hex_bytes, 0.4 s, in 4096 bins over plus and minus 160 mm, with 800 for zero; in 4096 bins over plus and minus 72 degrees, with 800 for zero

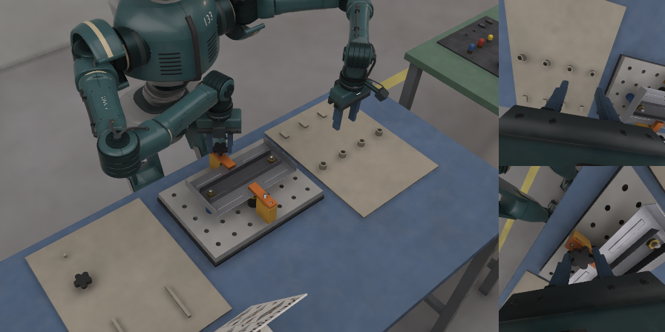R -50 998 1025, 1 100 1, 100 -1 2, 39. L 283 947 1088, 0 100 0, -78 0 -62, 50. Base. Camera 1971, 2 72 69, 100 -3 0

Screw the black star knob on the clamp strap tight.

8007FA801803804D1DBC88008008008008008008AE800800800
